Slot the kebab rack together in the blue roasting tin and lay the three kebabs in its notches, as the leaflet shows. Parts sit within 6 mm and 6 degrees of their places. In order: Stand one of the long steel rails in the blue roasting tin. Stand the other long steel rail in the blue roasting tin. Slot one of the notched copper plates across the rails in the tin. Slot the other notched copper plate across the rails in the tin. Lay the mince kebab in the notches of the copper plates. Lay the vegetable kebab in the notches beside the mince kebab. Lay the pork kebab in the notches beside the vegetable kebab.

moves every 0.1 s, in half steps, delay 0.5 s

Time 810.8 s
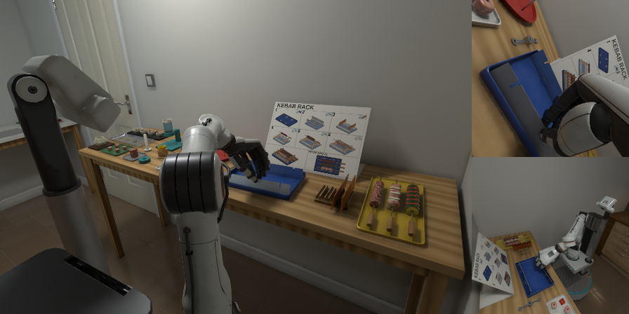C523 R508619481544589491533493594000t523560675i533577679m507572675r483566670l461573655e477555351

R498460496510502496500
R498474494516502492500
R496490494520502488500
R496500494520502488500
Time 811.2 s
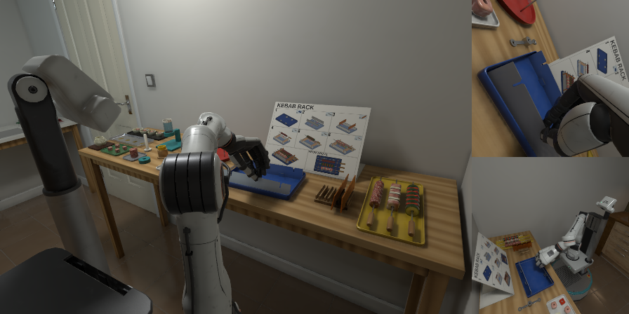C523 R508617481544589491532493594000t521560675i528577679m507572676r483566670l461573655e477554351

R496498494520502488500
R496498492522502488500t501529486m500492496
R496500492520502490500
R498500494516502490500
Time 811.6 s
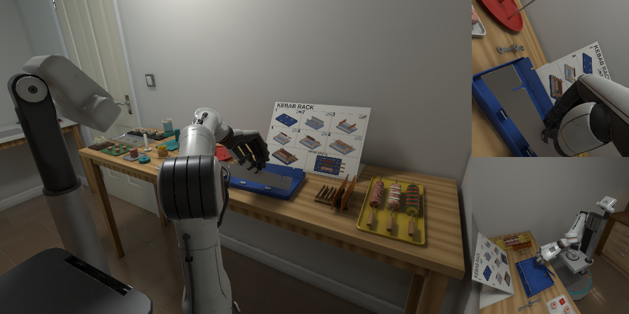C523 R508610481548588499533483593000t520560675i528576679m507574677r483566670l461573655e477554347

R498500496514502492500
hold
hold
hold
